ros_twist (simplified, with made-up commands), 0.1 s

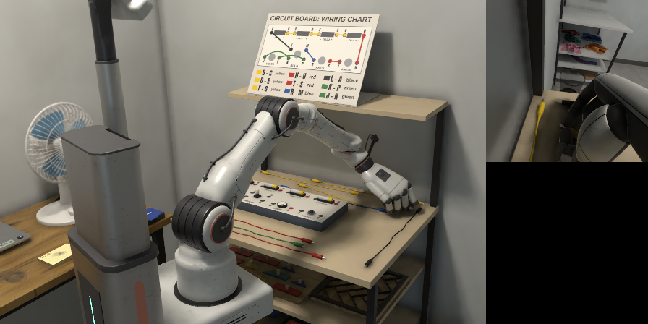R 846 5 747, 43 0 -90, 0 -100 0, 0, tips 25 52 152, 26 79 154, 9 63 90, -14 59 80, -31 59 72. Camera -537 -967 1519, 56 75 -34, 79 -61 -5

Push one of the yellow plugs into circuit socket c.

twist: {linear: {x: 0.009, y: 0.029, z: -0.005}, angular: {x: 0.03, y: -0.03, z: 0.72}}
gripper: {position: 0.000}
thumb: {thumb_x: -0.001, thumb_y: 0.016, thumb_z: 0.000}
index: {index_x: 0.000, index_y: -0.016, index_z: 0.000}
middle: {middle_x: 0.000, middle_y: 0.000, middle_z: 0.000}
ring: {ring_x: 0.000, ring_y: 0.000, ring_z: 0.000}
little: {little_x: 0.000, little_y: 0.000, little_z: 0.000}
